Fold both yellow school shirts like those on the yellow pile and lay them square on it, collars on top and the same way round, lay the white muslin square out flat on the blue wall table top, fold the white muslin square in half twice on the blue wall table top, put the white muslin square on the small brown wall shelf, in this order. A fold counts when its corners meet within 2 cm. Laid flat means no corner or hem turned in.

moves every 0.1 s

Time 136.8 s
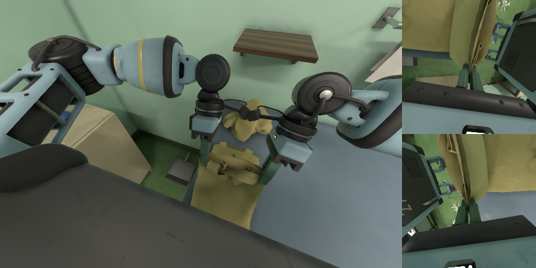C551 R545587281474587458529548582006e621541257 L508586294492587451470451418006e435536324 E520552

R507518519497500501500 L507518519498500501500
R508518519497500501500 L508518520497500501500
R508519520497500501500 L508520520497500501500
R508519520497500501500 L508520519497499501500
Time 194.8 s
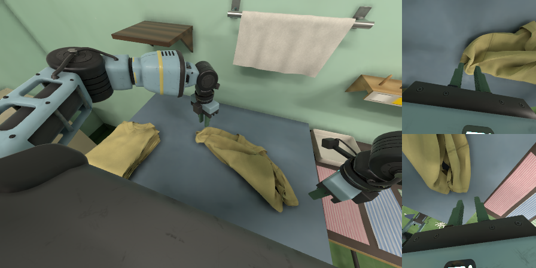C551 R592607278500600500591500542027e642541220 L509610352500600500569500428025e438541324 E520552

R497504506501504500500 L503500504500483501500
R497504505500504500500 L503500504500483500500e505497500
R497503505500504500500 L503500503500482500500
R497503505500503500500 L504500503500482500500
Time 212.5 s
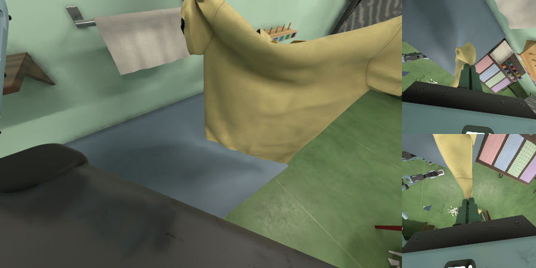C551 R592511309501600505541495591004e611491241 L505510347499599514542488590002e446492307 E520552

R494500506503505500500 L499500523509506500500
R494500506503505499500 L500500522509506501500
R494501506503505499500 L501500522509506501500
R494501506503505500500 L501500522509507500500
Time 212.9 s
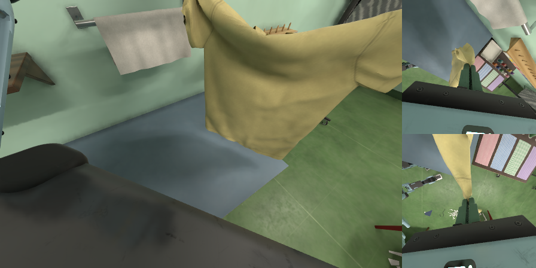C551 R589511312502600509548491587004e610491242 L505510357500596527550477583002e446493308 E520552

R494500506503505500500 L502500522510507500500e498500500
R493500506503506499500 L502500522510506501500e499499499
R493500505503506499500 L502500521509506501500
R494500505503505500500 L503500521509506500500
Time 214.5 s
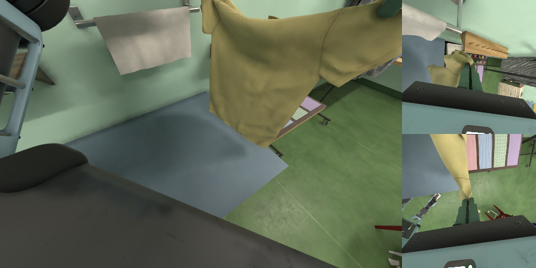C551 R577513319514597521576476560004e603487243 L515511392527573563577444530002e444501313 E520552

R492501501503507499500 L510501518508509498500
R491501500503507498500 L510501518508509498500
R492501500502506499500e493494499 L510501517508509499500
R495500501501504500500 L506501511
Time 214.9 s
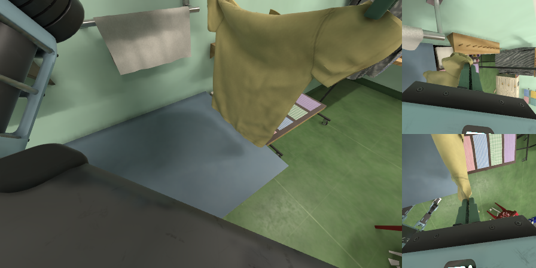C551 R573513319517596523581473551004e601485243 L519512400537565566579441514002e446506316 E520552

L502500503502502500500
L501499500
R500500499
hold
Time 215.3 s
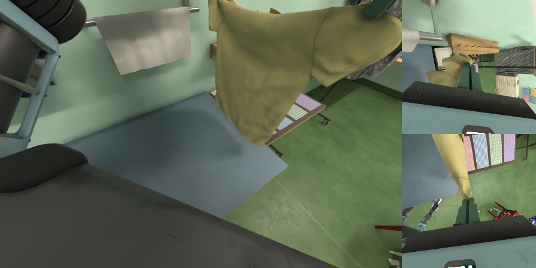C551 R573513319517596523582473551004e600485243 L520512400538564567579440513002e446506316 E520552

hold
hold
hold
hold
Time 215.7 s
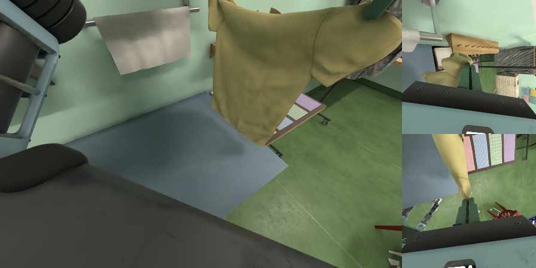C551 R573513319517596523582473551004e600485243 L520512400538564567579440513002e446506316 E520552

hold
hold
hold
hold
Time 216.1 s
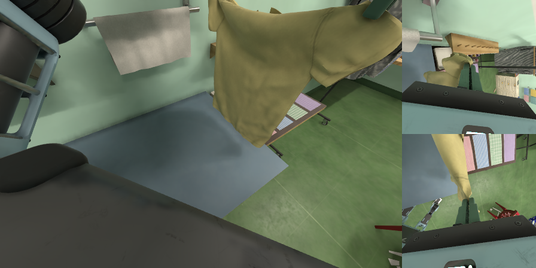C551 R573513319517596523582473551004e600485243 L520512400538564567579440513002e446506316 E520552

hold
hold
hold
hold
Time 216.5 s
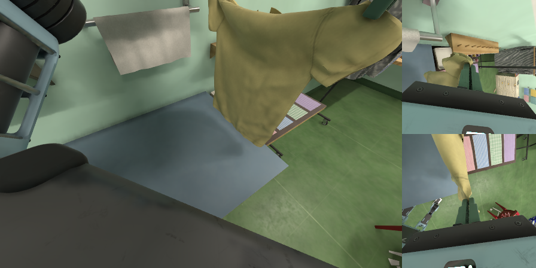C551 R573513319517596523582473551004e600485243 L520512400538564567579440513002e446506316 E520552

hold
hold
hold
hold
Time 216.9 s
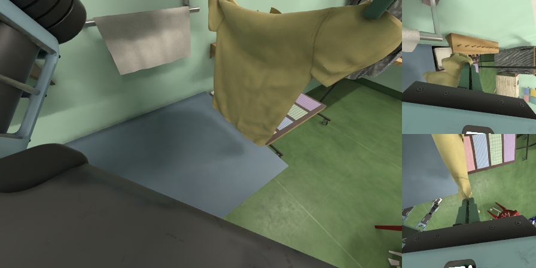C551 R573513319517596523582473551004e600485243 L520512400538564567579440513002e446506316 E520552

R499505499500500499500 L499505499500500499500
R498509499499500499500 L498510498
R496512498 L496512498
R495512497 L495512497499500500500
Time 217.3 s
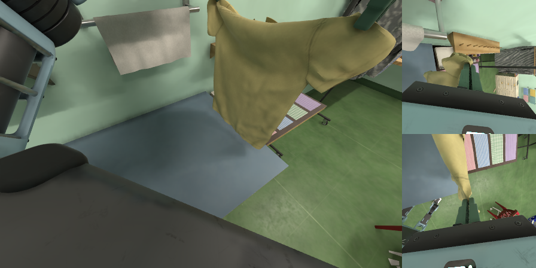C551 R572517318518596522581472551004e601485243 L518516399538564567579440513002e443508317 E520552

R494512496499500500500 L493512496
R493513495499500499500 L492512495499500499500
R490514494499500499500e502504504 L490513494498500499500e483502500
R489514493498500499500e503508507 L489514493498500500500
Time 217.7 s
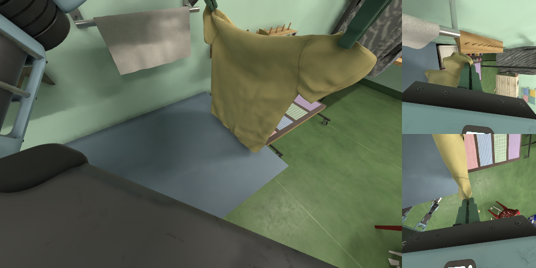C551 R568523316519596521581472551004e602487244 L515522397538565565578439515002e436510317 E520552

R486514491497500499500e500506507 L486514491498500500500
R484514490497500499500 L483515490497500500500
R481514488498500498500 L481515488497500500500
R480516487498500498500 L480516487497499501500
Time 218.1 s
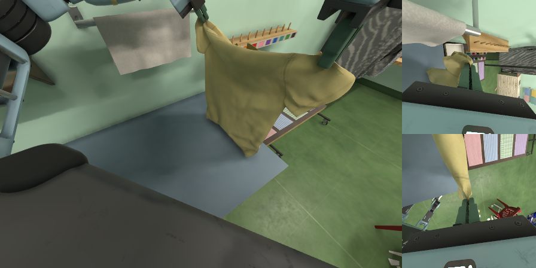C551 R561529311522596518580472552004e602488246 L507528393538568563578440517002e426512317 E520552

R479517487498500499500 L480517487497499501500
R480518488498500499500 L480517488497500500500
R480519488497500499500 L479520488497499500500
R479521487497500499500 L479522487496499500500e477506494
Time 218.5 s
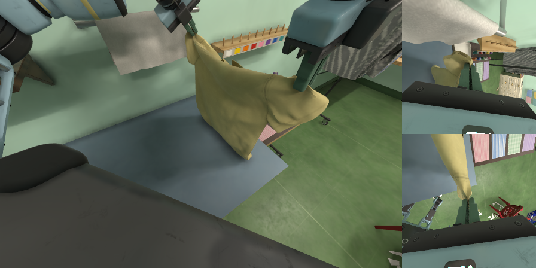C551 R552537306523596514580473554004e599488249 L498536387536571561578441521002e415515315 E520552

R478523486497500498500 L478524486496499501500
R478525485497500498500 L477524486496500501500
R477526485497500499500e490510516 L477526486495500500500
R477525486497500499500e490513518 L478526486495499500500
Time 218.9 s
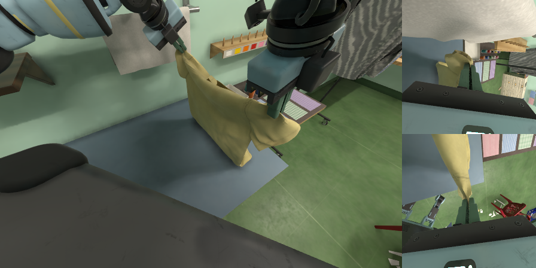C551 R542549299526596510579473555004e594490254 L488547381536574556578443526002e405519311 E520552

R479524487497500499500 L479524486496499500500
R480523487497500499500 L480522487496499500500
R481522488497500499500 L481521488496499501500
R483521489497500499500 L482521488497500501500
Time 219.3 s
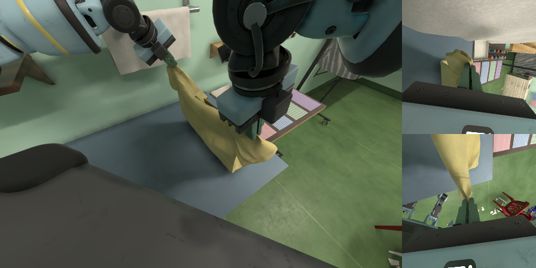C551 R533559294528596506579474556004e588493260 L480557375534578553578445530002e396524308 E520552

R484520489 L483520489497500501500
R484519489498500499500 L484519490
R484518489498500499500 L484518490498499500500e486506490
R484518490498501500500 L484519490497499500500
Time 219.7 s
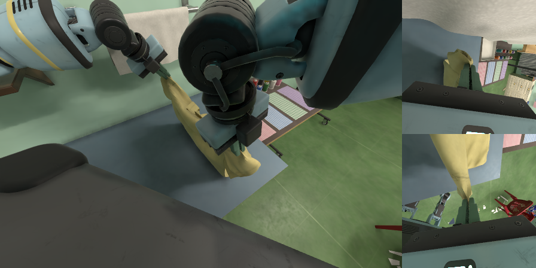C551 R526567289529596503579475556004e581496264 L473566371533580550578447533002e389528304 E520552

R483516491498500499500 L483517490497500500500
R498498501500500500500 L497500501500500500500
L498496503501500499500
hold
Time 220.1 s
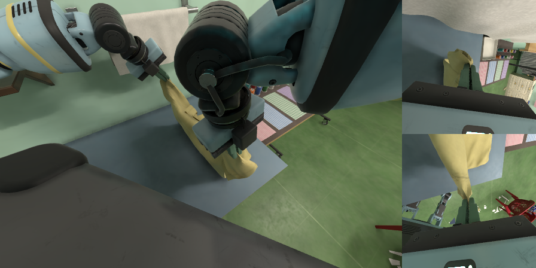C551 R525568289528596503579475556004e580497265 L473566371534580550579447532002e387529303 E520552

hold
hold
L497501501
Le499495498
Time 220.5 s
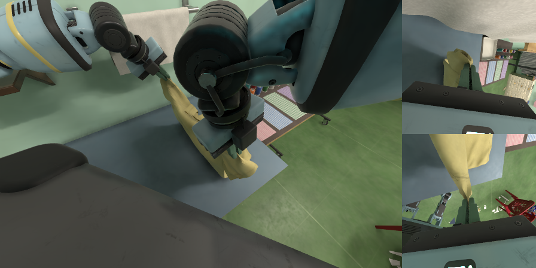C551 R525568289528596503579475556004e580497265 L473566370534580550578447532002e388529303 E520552

hold
Le500492498
hold
hold
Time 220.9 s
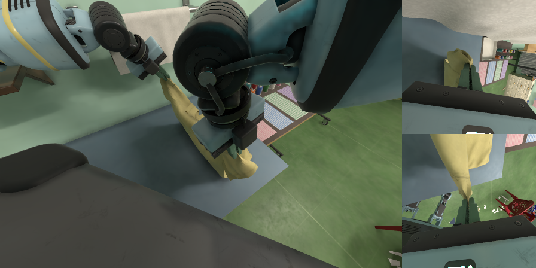C551 R525567289529596503579475556004e580496265 L473566370534580550578447532002e388526302 E520552

hold
hold
hold
hold
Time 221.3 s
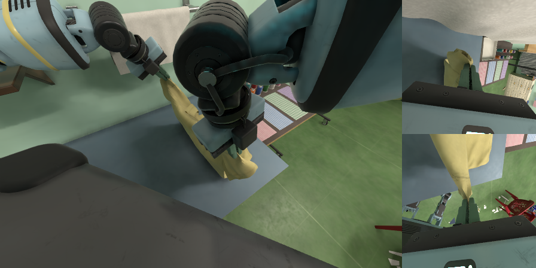C551 R525567289529596503579475556004e581496265 L473566370534580550578447532002e389526302 E520552

hold
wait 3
L501500500
R501500500 L502500501 B500500502
R502500500 L503500501500501500500 B499499503
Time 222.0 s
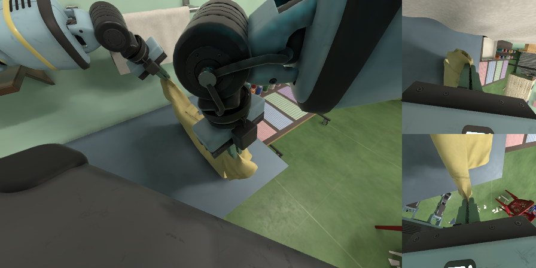C551 R526567289529596503579475556004e581496265 L473566370534580550578447532002e389526303 E520552

R502500500500501500500 L505500502 B499499505
R503500500500502500500 L507499502500501500500 B499499506
R503500500 L508500503500502500500 B499498508
R504500501500502500500 L509501504500502500500 B498498509
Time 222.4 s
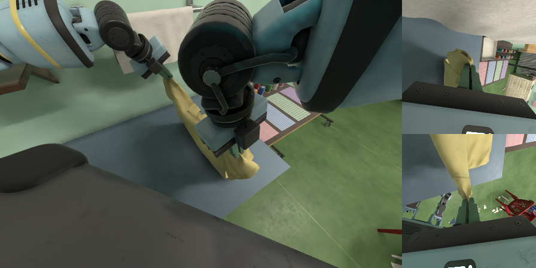C551 R527567289529596502580475555004e582496264 L476566371535580549579447531002e391525304 E520552

R505500500500502500500 L510500504500502500500 B498497510
R505500500500502500500 L512499504501502500500 B498497511
R506500500500503499500 L513500505501503500500 B498497513
R506501501500503499500 L514501505500503500500 B497497515
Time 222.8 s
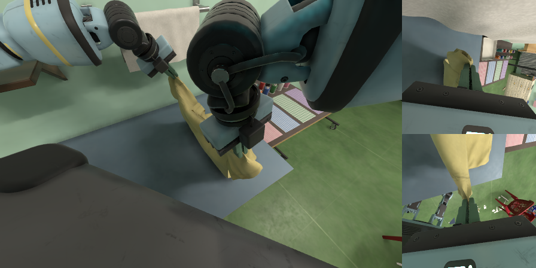C551 R529567289529596501582474552004e583497264 L481566373536579549580447527002e395525307 E520552

R506500501500503500500 L515500505500503500500 B497497516
R507500500500503500500 L517499505500503500500 B497496517
R508500500500504500500 L519500506500504500500 B497496518
R509500500500504500500 L520501506500504500500 B496496519
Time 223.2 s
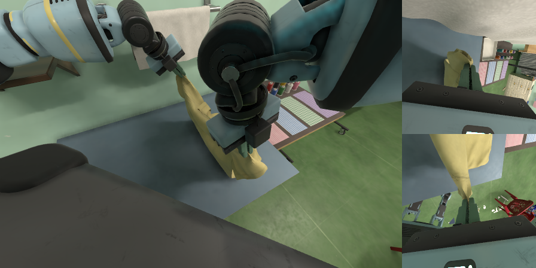C551 R532567290529596500584474548004e585497263 L489566376539580546581447524002e401524311 E520552

R509500500500504500500 L520500506500504500500e517495508 B496495520
R508500499500504500500 L520500505501504499500 B496495520
R509500499500504500500 L522499505501504500500 B496495521
R510500500500504500500 L523500506500504500500 B496495522
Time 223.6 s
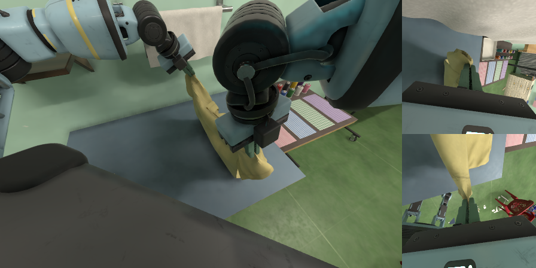C551 R536568289529596498587474542004e589497262 L498566378542580544583447518002e409523315 E520552

R510500500500505500500 L524500506500504500500 B496495523
R510500499500505500500 L524500505500505500500 B496495523
R510500499500504500500 L525500504500505500500 B496495524
R510499499500504500500 L525499504501505499500 B495494524
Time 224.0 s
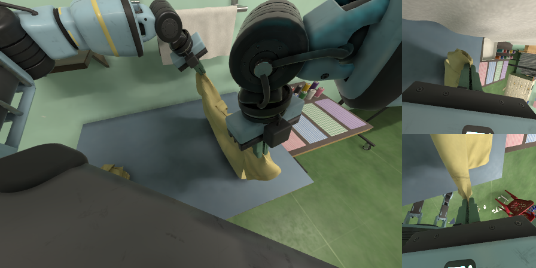C551 R540568289529596496590474536004e592497261 L508566381544580541584447513002e418524318 E520552

R510500499500505500500 L525500503501505499500e521500506 B495494524
R510500498500505500500 L526500503500505500500e524497505 B496494524
R510500498500505500500 L526499503500504500500e525501506 B496495525
R510500499500505500500 L526500503500504500500e524503505 B495495525
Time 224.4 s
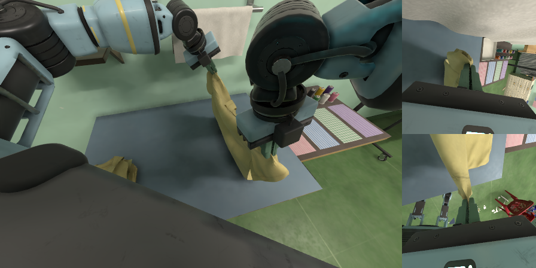C551 R545567288528596494592475529004e596497259 L520566382548580538584446507002e428524321 E520552

R510500498500505500500 L525501502500505500500e523503504 B495494524
R510499497500504500500 L525499501501505500500 B496494524
R510500497500504500500 L525500500501504500500 B496495524
R510501498500505500500 L524501501500504500500 B496495523
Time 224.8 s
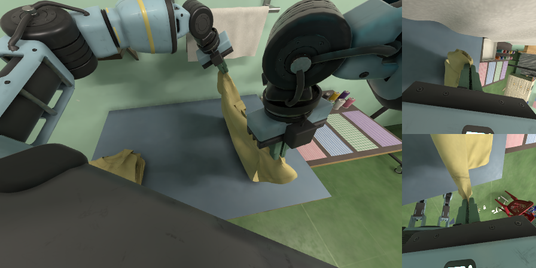C551 R549567288528596492594475523004e599497257 L531566383550580534585447501002e438525323 E520552

R509500498500505500500 L523500501500505500500 B496495522
R509499497500504500500 L523499500500505500500 B496495522
R509500497500504500500 L523499499501504500500 B496495521
R508500497500504500500 L522501499501503500500 B496495520
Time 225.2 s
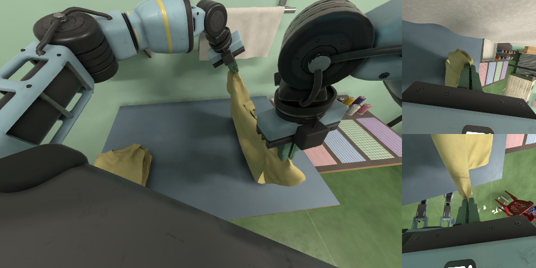C551 R553567286527596490595475517004e603497254 L541566383552580531585447495002e448527323 E520552

R507500497500504500500 L521500499500503499500 B496495520
R507500497500504499500 L519500498500504499500e520501498 B496496519
R507500497500503499500 L518500498500504500500 B497496518
R506500498500503500500 L517499498500503500500 B497496516
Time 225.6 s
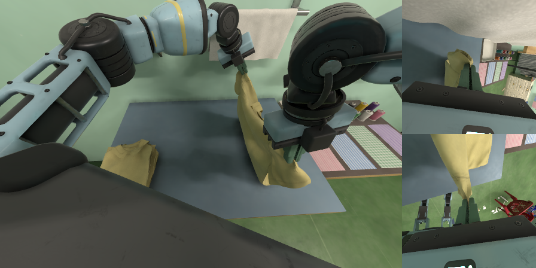C551 R556568286527596489596474511004e605497253 L550566382554579528584446490002e458529322 E520552

R507501498499503501500 L516502498500503500500 B497497515
R506500498500503500500 L516499498501503500500 B498497514
R504500498500503500500 L513500499500502500500 B498497513
R504500498500502500500 L512500499500502500500 B498497512
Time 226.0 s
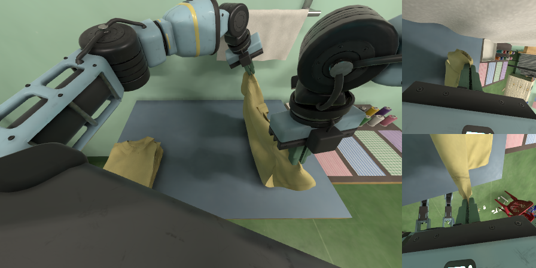C551 R559569285526596487596474507004e608498251 L557567381555580525583446487002e466531321 E520552

R504500498500502500500 L511500498500502500500 B498498510
R503499498 L509499498501502500500 B498498509
R502499499500501500500 L507500499 B498498507
R502500499500501500500 L505500500500501500500 B499499506
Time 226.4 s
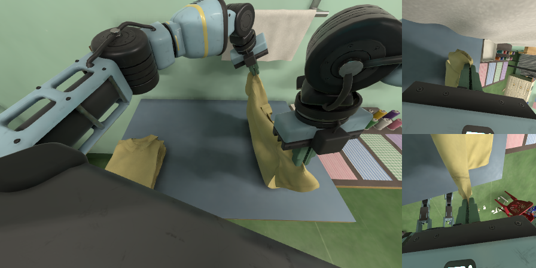C551 R560568284526596487597474505004e609498250 L561567381556579524583447484002e470531319 E520552

R502500499 L505500499 B500499504
R501500500500501500500 L503500500 B500499503
hold
hold
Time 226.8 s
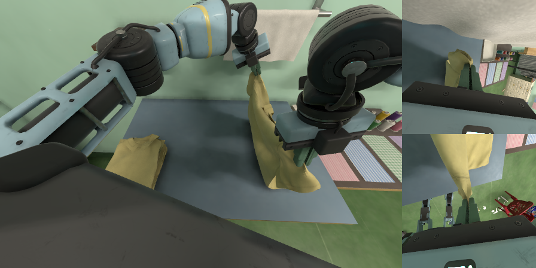C551 R561568284526596487597475504004e609498250 L562567380556580524583447484002e472532318 E520552

hold
hold
hold
hold
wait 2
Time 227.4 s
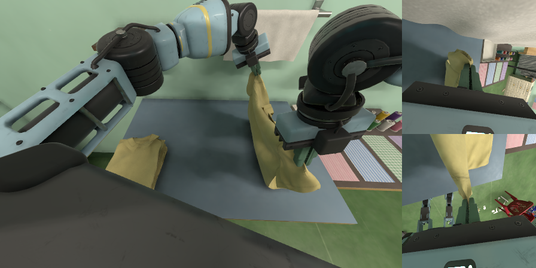C551 R561568284526596487597475504004e609498250 L562567380556580524583447484002e472532318 E520552

Re502504502
Re506513505
Re509520507
Re509523508
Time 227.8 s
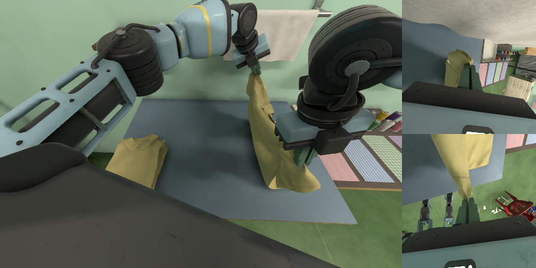C551 R561568284526596486597475503004e611503252 L562567380556580524583447484002e472532318 E520552

Re508523508
R495504500e502520511 L495504500
R486512501499500500500 L486512501499500501500
R478518502498500500500 L478519503498500501500
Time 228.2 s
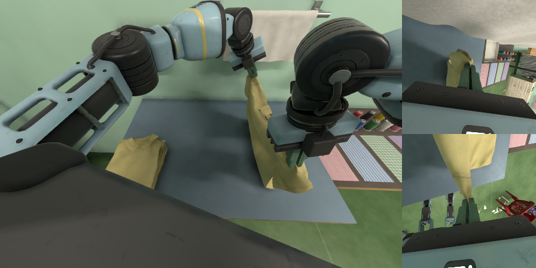C551 R557572284526596486597475504004e612511257 L558570381555580523584447485002e469533320 E520552

R475520502498501500500 L475522504498500502500
R475520502498501500500 L475521503498500502500
R476521502 L476521502
R476522503498500500500 L476522503499501502500
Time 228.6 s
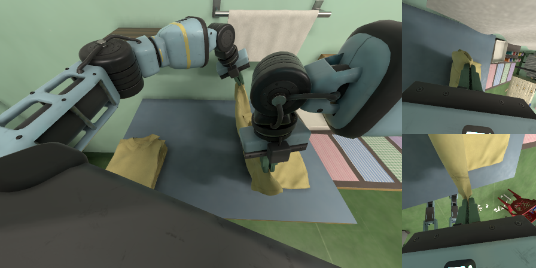C551 R546581285526595483597474503004e603516265 L547580382553582521585449486002e458537323 E520552

R476522503497500500500 L476522504499500502500
R476522504497500500500 L475524504498500502500
R475523505498500500500 L475524505e481507503
R475524505498500499500 L475524504499500502500e482507502
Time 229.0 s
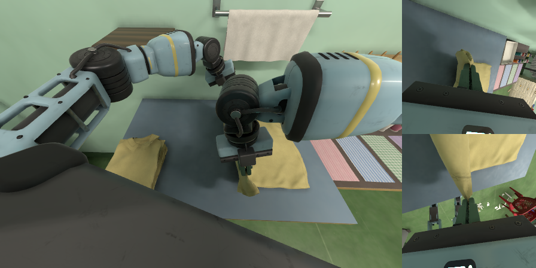C551 R535591287526594479596474505004e593521273 L537590384551584520586451487002e450540324 E520552

R475524504497500499500 L475523504499499502500e482509501
R476523504497500500500 L476522504
R477523503497500500500 L474525505499499502500
R476522504 L470526507
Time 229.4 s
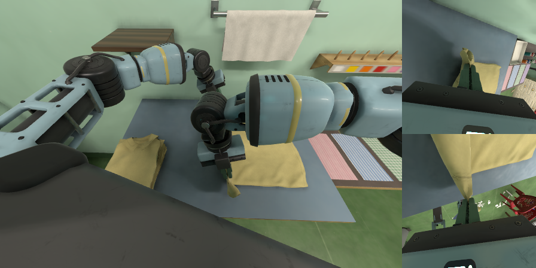C551 R525601289527593475596473506004e580529279 L528600385548585519587453486002e442545326 E520552

R475522504498500500500 L469525508499498501500
R476521503 L469522508
R477520501 L474519504501499500500
R480519498499500501500 L480519498
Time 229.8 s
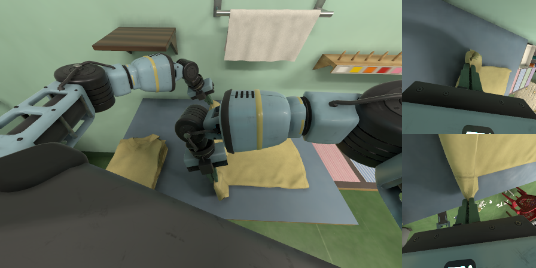C551 R516610288527592473596473506004e572536281 L517609385548586520588454488002e435549324 E520552

R482519497e483519503 L482519496501500501500
R482519497 L481519497501500501500
R482518497499500500500 L481519497501500501500e485503497
R485514497 L485514497
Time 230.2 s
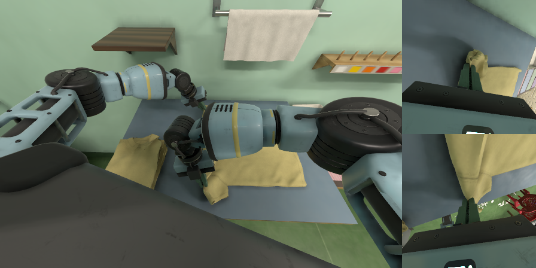C551 R508618287527592471596474507004e564543282 L509617384547586521588455487002e428552323 E520552

R493507498 L493507498
hold
hold
R500500500
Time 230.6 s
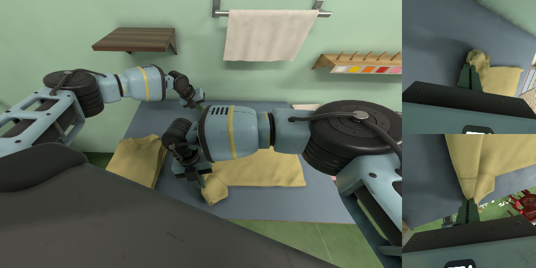C551 R507619286527592471596474507004e562545282 L508618384547586521589455487002e426553322 E520552

hold
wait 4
L503488499505499500500
R500500501 L506476498510499500500
R501500501 L507473497512500501500
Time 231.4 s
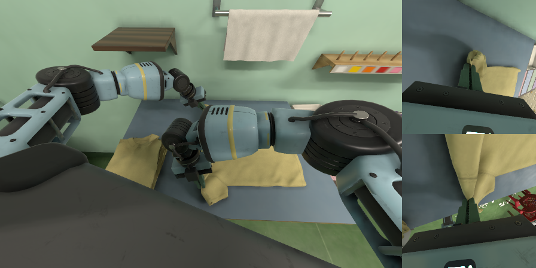C551 R507619287527592471596474507004e562545282 L509613383546584528589456485002e424549322 E520552

L506478497512500501500
L505483498512500501500
R500500501 L504486499512500500500
L503489499511500500500e496492499
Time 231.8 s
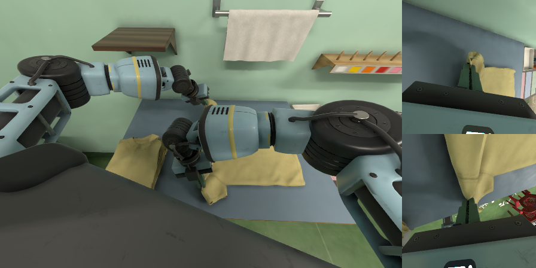C551 R507619287527592471596474507004e562545282 L512605383545578543589461477002e421544322 E520552

L503492498511500501500e497494499
R501500500 L503494499512500501500e497500499
L501498499511500500500e496505499
R500501500501500500500 L500502499508500500500
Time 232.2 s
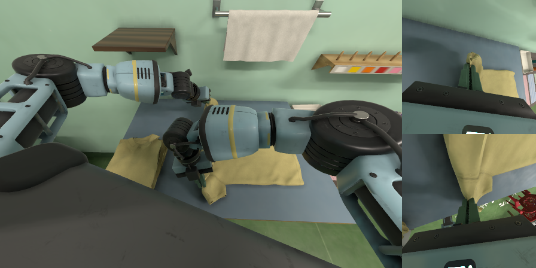C551 R507620287527592471596474507004e562545282 L513602382544570556590466471002e420544322 E520552

R500502500502500500500 L499508498505500500500
R500502500502500500500 L499515498503500500500
R500503499502500500500 L499520498502500500500
R500503499502500500500 L499521498502500500500
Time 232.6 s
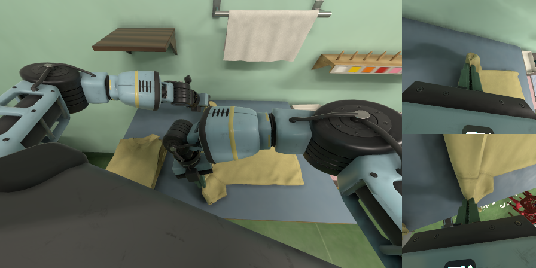C551 R507621287527593474596474506004e563544282 L512608381544567560590468470002e419549321 E520552

R500504499502500500500 L499520497502500500500
R500504500502500500500 L499518496e502509500
R500504500502500500500 L499516494499500500500
R500503500502500500500 L498515493498500500500
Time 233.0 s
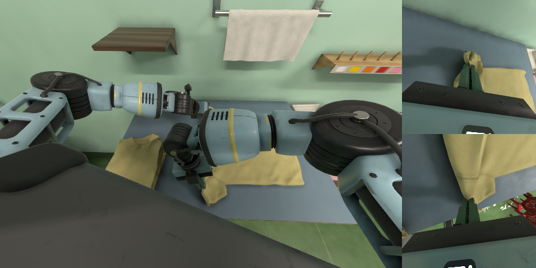C551 R507622287527594477596474505004e563545282 L512616380544566560590468469002e420553321 E520552

R500504499502500500500 L497516492498500500500
R499504499 L496515491
R499504500501500500500 L497513492498500500500
R500504500502500500500 L497510494
